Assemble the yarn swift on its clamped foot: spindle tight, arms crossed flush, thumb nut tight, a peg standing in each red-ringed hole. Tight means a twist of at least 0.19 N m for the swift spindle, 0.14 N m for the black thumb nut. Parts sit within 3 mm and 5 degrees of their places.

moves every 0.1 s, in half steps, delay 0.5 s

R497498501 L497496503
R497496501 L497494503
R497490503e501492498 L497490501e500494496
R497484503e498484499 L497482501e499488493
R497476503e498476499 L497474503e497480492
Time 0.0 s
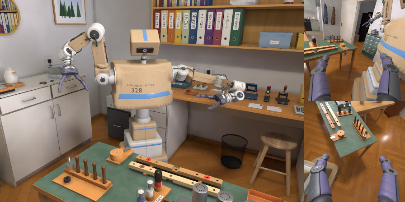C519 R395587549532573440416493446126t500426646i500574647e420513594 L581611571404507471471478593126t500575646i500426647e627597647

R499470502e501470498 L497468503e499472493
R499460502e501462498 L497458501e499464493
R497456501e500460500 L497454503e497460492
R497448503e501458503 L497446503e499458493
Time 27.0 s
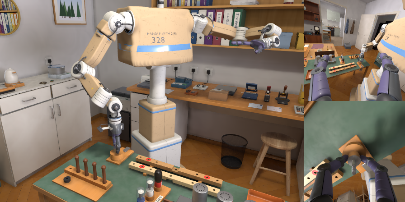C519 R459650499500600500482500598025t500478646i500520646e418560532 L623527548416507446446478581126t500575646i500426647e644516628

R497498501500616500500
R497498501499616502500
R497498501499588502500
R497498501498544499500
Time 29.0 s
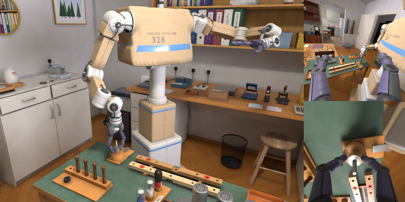C519 R459650499499600499547501588036t500473646i500526647e422564540 L623527548416507446446478581126t500575646i500426647e644516627

R497498501500392500500e491478459
R498498499500394500500t500499500
R498498499502394501500
R497498501502394501500
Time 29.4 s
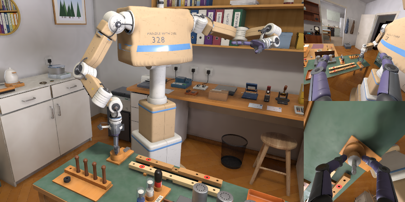C519 R460650499500600499469501595036t500473646i500527647e416558529 L623527548416507446446478581126t500575646i500426647e644516627

R497498501500398500500e499484471
R497498501500438500500
hold
hold
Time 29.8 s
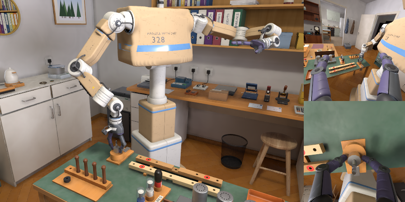C519 R460650499500600499410500544037t500473646i500527647e415553521 L623527548416507446446478581126t500575646i500426647e644516627

R499498502501500498500
hold
hold
hold
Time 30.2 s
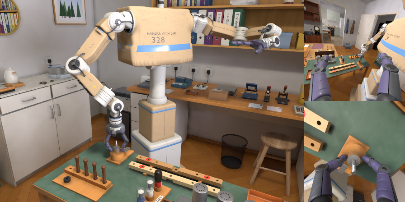C519 R459650499499600499400499497037t500473646i500527647e414551517 L623527548416507446446478581126t500575646i500426647e644516628

hold
hold
R499498502
hold
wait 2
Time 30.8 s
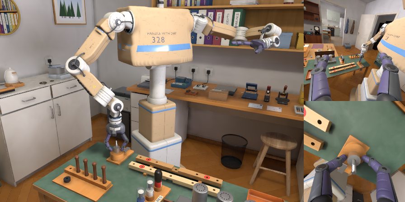C519 R459650499500600500400500496037t500473646i500527647e414551517 L623527548416507446446478581126t500575646i500426647e644516628

Rt500504500i500494499
R499498502500502500500
R499498502500506500500t500504500i500495500
R499498502500510500500t500504500i500496500
R497498501500522500500t500504500i500501500
R497498501498538499500t500502500i500496499
R497498501498570499500t500506498i500488496
R497498501500598500500t500511496i500481493e506522533
R499498502500612500500t500513495i500480493
